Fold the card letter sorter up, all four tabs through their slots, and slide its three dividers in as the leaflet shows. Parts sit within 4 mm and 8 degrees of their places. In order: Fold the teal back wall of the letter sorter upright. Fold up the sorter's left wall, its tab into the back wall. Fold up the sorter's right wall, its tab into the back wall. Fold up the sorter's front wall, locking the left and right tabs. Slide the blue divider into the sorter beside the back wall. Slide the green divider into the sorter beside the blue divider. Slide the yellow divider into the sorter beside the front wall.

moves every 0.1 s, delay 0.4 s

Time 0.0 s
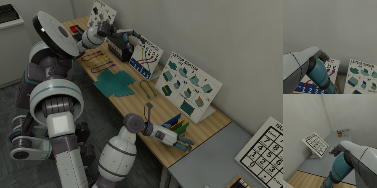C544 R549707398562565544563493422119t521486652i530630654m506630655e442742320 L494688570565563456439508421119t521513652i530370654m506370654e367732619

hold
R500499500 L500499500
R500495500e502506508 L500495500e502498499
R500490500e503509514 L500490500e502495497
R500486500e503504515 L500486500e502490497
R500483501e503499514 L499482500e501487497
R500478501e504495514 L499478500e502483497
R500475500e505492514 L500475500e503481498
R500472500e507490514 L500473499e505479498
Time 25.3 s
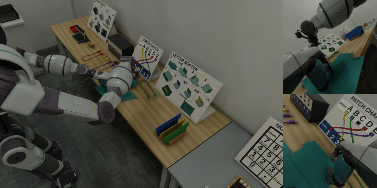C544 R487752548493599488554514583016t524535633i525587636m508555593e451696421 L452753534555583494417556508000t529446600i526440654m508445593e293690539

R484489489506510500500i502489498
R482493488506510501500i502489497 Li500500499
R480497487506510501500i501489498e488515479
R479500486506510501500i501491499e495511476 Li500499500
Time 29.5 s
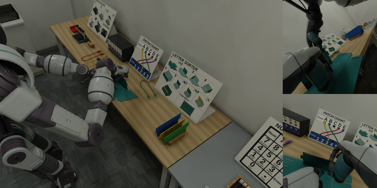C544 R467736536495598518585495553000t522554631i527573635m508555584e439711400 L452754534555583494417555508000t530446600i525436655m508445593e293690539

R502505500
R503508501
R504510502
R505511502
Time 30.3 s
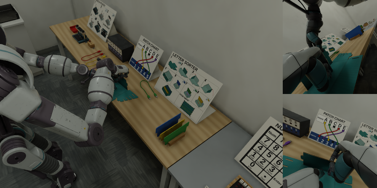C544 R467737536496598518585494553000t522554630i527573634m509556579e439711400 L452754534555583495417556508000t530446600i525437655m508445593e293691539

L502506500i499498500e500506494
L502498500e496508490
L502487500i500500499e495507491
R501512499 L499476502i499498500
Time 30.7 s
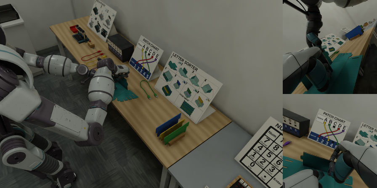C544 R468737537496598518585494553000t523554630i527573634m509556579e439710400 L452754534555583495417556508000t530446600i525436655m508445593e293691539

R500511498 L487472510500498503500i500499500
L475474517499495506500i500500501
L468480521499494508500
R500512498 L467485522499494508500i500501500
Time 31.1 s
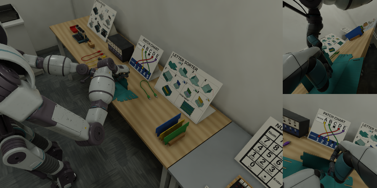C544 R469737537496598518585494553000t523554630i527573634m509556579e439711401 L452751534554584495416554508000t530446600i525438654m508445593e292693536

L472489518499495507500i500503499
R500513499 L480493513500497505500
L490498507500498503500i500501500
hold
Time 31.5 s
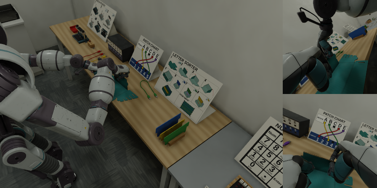C544 R468737537496598518585494553000t523554630i527573634m509556579e439711401 L441739542547588498412547502000t530446600i526439654m508445593e282692533

R500513498 Li500499500
L501502501
hold
hold
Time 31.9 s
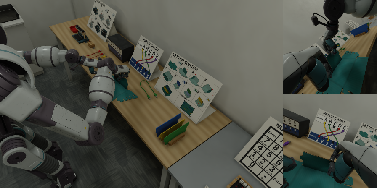C544 R469737537496598518585494553000t523554630i527573634m509556579e439711401 L433736546542591499409542498000t530446600i526441653m508445593e275688533

L500503501
L501504501
hold
hold
hold
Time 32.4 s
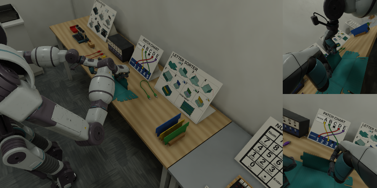C544 R469737537496598518585494553000t523554630i527573634m509556579e439711401 L433736546542591499409542498000t530446600i526440653m508445593e275688533

Lt500499502i499496501
Lt499502521i497479505
Lt496523546i497462505
Lt494551548i497443499
Lt494562527
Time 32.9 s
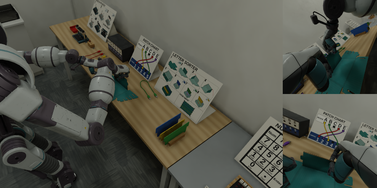C544 R469737537496598518585494553000t523554630i527573634m509556579e439711401 L433737547542591499409542498000t530446600i526440653m508445593e275689533

Lt497541506i500472494
Lt499520498i500489497
Lt499508498
hold
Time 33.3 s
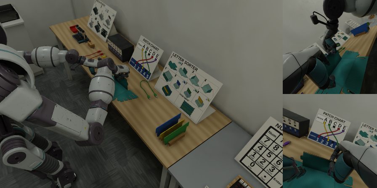C544 R469737537496598518585494553000t523554630i527573634m509556579e439711401 L433737547542591499409542498044t524481653i522388657m508445593e275689533

hold
hold
Lt500498501i500501500
L501502506500499502500t500491501i500504501
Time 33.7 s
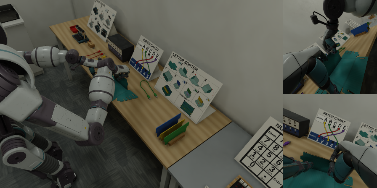C544 R469737537496598518585494553000t523554630i527573634m509556579e439711401 L433737546542591499409542498083t522512652i522372653m508445593e275689533

L502502511499498503500t500488501i500506501
L503503516499498504500t500488501i500506500
L504503519499497505500t499489500i499506499
L505504523499496506500t499489500i499504498
L505504525500495506500t500490499e514505501
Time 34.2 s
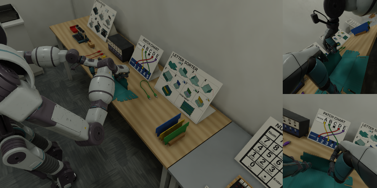C544 R469737537496598518585494553000t523554630i528573634m509556579e439711401 L433737548540592500408540497075t522507653i522379655m508445593e275689533

L505504527500495506500t501491495i500503499e515505502
L505504527500495507500t502490488i500506500
L505504529500495507500t502490483i499506495
L506504529500495507500i500507489
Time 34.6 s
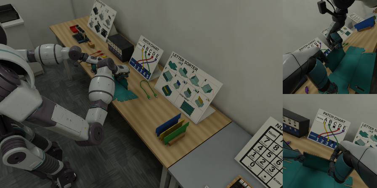C544 R469737537496598518585494553000t523554630i528573634m509556579e439711401 L434738557533594500406533492055t521493653i521388655m508445593e280689535

L505505528500495507500t501495492i502509485
L505505527499495507500t501495497i503508486
L505505527499495507500i501503492
L505505527500495506500i501504496
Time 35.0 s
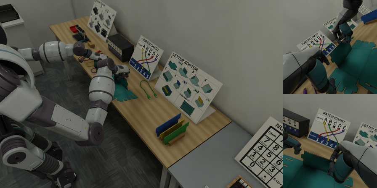C544 R469737537496598518585494553000t523554630i527573634m509556579e439711401 L435739568524597501404524485036t523478638i522398652m508445593e286690537

L505508525500495506500i501504499
L504512523500496506500
L503517517500497504500t500499500i500501500
L502522509501498502500
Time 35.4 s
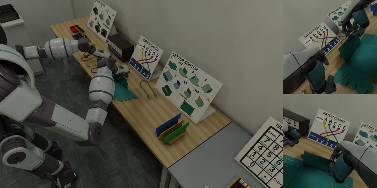C544 R469737537496598518585494553000t523554630i527573634m509556579e439711401 L437741580514599501404514478026t525473634i524408636m508445593e295689541

L501522503501499501500
L501518500
L501513500
R500513499 L501511500
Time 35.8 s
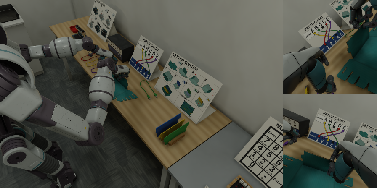C544 R469737537496598518585494553000t523554630i527573634m509556579e439711401 L438747588507600501404507472024t524473633i525411635m508445593e302690542

L501510501
L501509500
L501508500
L501507500
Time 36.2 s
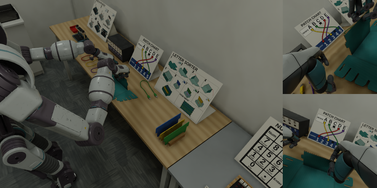C544 R469737537496598518585494553000t523554630i528573634m509556579e439711401 L438753588507600502404507472023t524472633i525411635m508445593e304692541

L501505501
hold
hold
L503502499
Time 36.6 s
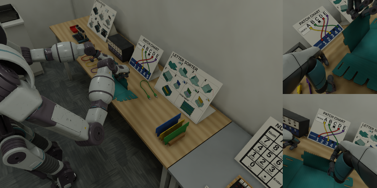C544 R469737537496598518585494553000t523554630i528573634m509556579e439711401 L438757588507600502404507472023t524472633i525411635m508445593e304693540

L506501495
L507501494
L505501497t500501500
Lt501500500
Lt502499500
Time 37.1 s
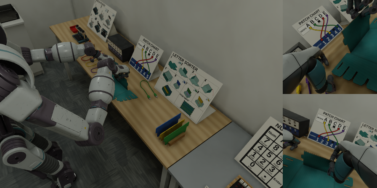C544 R469737537496598518585494553000t523554630i527573634m509556579e439711401 L439757587507600502404507472023t524472633i525411635m508445593e305693540

L502499499
L502496499
L503492499t503498499
L503487499t504498499
L504484498
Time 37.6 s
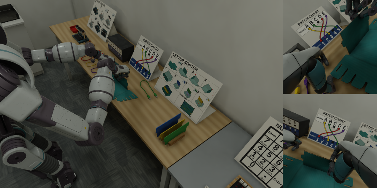C544 R469737537496598518585494553000t523554630i527573634m509556579e439711401 L440757586507600502404507472025t522473634i525411635m508445593e306694539

L504483497t504498499
L505484496t504498499
L505485496
L504490497t503498499
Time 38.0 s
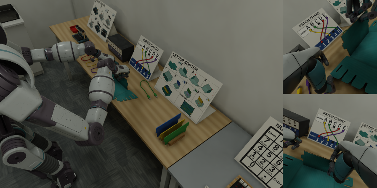C544 R469737537496598518585494553000t523554630i527573634m509556579e439711401 L440753586507600503404507472025t522473634i525411635m508445593e305693540

L502496499
Lt502498499
hold
Lt501498500
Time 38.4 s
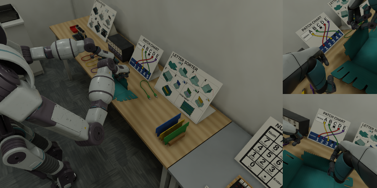C544 R469737537496598518585494553000t523554630i528573634m509556579e439711401 L441746585507600503404507472024t524473633i525411635m508445593e305691541

hold
R500513499 Lt500498500
R501513500
R501512500 Lt500499500
Lt500499500
R500513499
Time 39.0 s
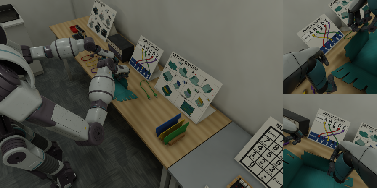C544 R469737537496598518585494553000t523554630i528573634m509556579e439711401 L441744584507600502404507472023t526472633i525411635m508445593e305691541

Lt500499500
hold
Lt499501500
hold
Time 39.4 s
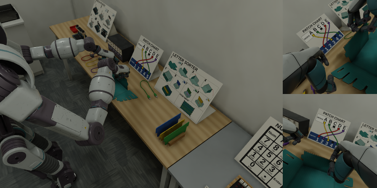C544 R469737537496598518585494553000t523554629i527573634m509556579e439710401 L441744584507600502404507472023t525472633i525411635m508445593e305691541

hold
L498501503500502500500
L496503507500504500500
L495516511
L497529513499502500500
L500532510
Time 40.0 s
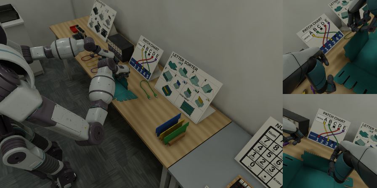C544 R469737537496598518585494553000t523554629i527573634m509556579e439710401 L441744584507600502404507472023t524472633i525411635m508445593e305691541

L503524506500500500500
R500512499 L506514498
L509504492
L507494493
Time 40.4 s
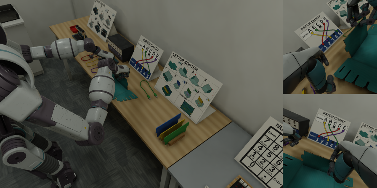C544 R469737537496598518585494553000t523554629i527573634m509556579e439710401 L440749587507600502403507476023t524472633i525411635m508445593e305691542

L504487496
L504482497
L505480495500500499500
L506479494501498496500
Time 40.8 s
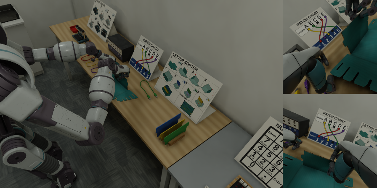C544 R469737537496598518585494553000t523554629i527573634m509556579e439710401 L441757588507600501403507476023t524472633i525411635m508445593e308693540

L507479492502496493500
L508480490502495491500
L509481489503495490500
L510483488503494490500t501500500
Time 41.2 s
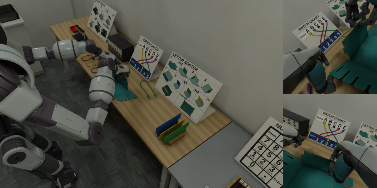C544 R469737537496598518585494553000t523554629i527573634m509556579e439710401 L443749585508600502403508476024t524472633i525411635m508445593e307692541

L511486487503494491500
L512490486503494492500
L511494487503495493500
L510497488503496494500
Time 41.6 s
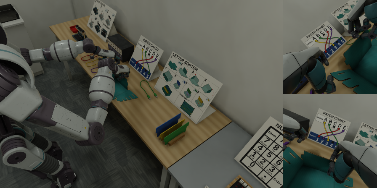C544 R469737537496598518585494553000t523554629i527573634m509556579e439710401 L447740581520598507407521470024t524472633i525411635m508445593e303695537

L509499491
L509501491501499499500
L509501491
L507502492
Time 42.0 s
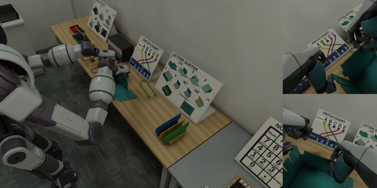C544 R469737537495598518585494553000t523554629i528573634m509556579e439710401 L452734575532594513413534464024t524472633i525411635m508445593e303702528

L507502494
L506502495
L505501496
L504501497
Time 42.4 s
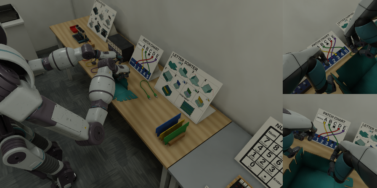C544 R469737537496598518585494553000t523554629i527573634m509556579e439710401 L455733572534593515415537462024t524472633i525411635m508445593e305706522

L503501497
hold
Lt503500500
hold
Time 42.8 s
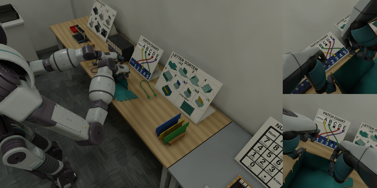C544 R469737537496598518585494553000t523554629i527573634m509556579e439710401 L457733569534593515415537462024t524472633i525411635m508445593e307707521

Lt504500500
R500511499t503512494i502486493 Lt503498500i500502500
R500506499t501504498i501495498 L500501502t503495500i501505500
R500502499t500499500i501500500 L498501504t502491500i501508500
R500501499i500501500 L498501504t501489500i500505500
Rt500498500 L499500502t500493500i500505500
